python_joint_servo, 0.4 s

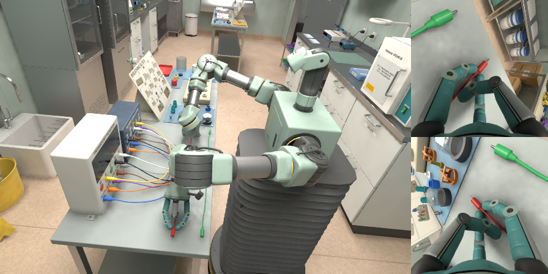R joints 106 23 -132 112 -132 118 136, 435 -289 867, -1 -70 -72, 2 72 -70, 21, tips 0 28 102, 13 7 146, -11 6 147. L joints 104 25 -128 112 -138 123 131, 439 288 867, 1 69 -72, 1 72 69, 21, tips 0 -29 103, 12 -6 147, -12 -6 147. Torso joints 308. Base. Camera 357 798 1614, 0 -82 -58, -100 -6 7
right.servo_j([1.855, 0.399, -2.305, 1.954, -2.305, 2.055, 2.370])
right.gripper.move(0.021)
right.move_thumb(0.000, 0.028, 0.102)
right.move_index(0.013, 0.007, 0.146)
right.move_middle(-0.011, 0.006, 0.147)
left.servo_j([1.817, 0.431, -2.242, 1.961, -2.403, 2.139, 2.290])
left.gripper.move(0.021)
left.move_thumb(0.000, -0.029, 0.103)
left.move_index(0.012, -0.006, 0.147)
left.move_middle(-0.012, -0.006, 0.147)
torso.move(0.308)
base.move(0.000, 0.000, 0.000)

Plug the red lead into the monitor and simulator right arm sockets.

right.servo_j([1.849, 0.401, -2.308, 1.954, -2.307, 2.051, 2.370])
right.gripper.move(0.026)
right.move_thumb(0.000, 0.029, 0.102)
right.move_index(0.015, 0.009, 0.147)
right.move_middle(-0.015, 0.009, 0.147)
left.servo_j([1.812, 0.432, -2.245, 1.959, -2.404, 2.136, 2.291])
left.gripper.move(0.000)
left.move_index(-0.006, 0.001, 0.137)
left.move_middle(0.005, 0.000, 0.138)
